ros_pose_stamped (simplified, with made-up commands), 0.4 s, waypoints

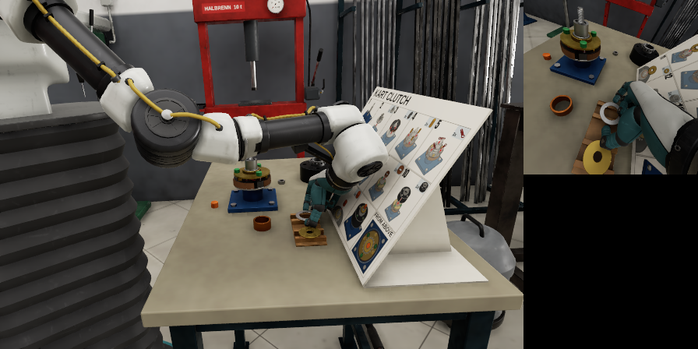R 422 -379 859, -29 24 -93, 64 77 0, 34, tips 15 13 111, 15 80 111, 7 43 74, -10 41 65, -21 39 60. Base. Camera -20 -848 1185, 55 77 -32, 81 -59 -5
pose: {position: {x: 0.4223, y: -0.3793, z: 0.8595}, orientation: {x: -0.334, y: -0.923, z: -0.066, w: 0.181}}
gripper: {position: 0.0340}
thumb: {thumb_x: 0.0150, thumb_y: 0.0129, thumb_z: 0.1105}
index: {index_x: 0.0152, index_y: 0.0804, index_z: 0.1112}
middle: {middle_x: 0.0067, middle_y: 0.0433, middle_z: 0.0736}
ring: {ring_x: -0.0097, ring_y: 0.0407, ring_z: 0.0655}
little: {little_x: -0.0212, little_y: 0.0388, little_z: 0.0596}
base: {forward: 0.0000, left: 0.0000, turn_left: 0.000}

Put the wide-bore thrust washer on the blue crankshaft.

pose: {position: {x: 0.4224, y: -0.3794, z: 0.8594}, orientation: {x: -0.334, y: -0.923, z: -0.066, w: 0.181}}
gripper: {position: 0.0251}
thumb: {thumb_x: 0.0164, thumb_y: 0.0198, thumb_z: 0.1065}
index: {index_x: 0.0168, index_y: 0.0736, index_z: 0.1080}
middle: {middle_x: 0.0067, middle_y: 0.0433, middle_z: 0.0737}
ring: {ring_x: -0.0097, ring_y: 0.0407, ring_z: 0.0656}
little: {little_x: -0.0210, little_y: 0.0388, little_z: 0.0596}
base: {forward: 0.0001, left: -0.0002, turn_left: 0.000}
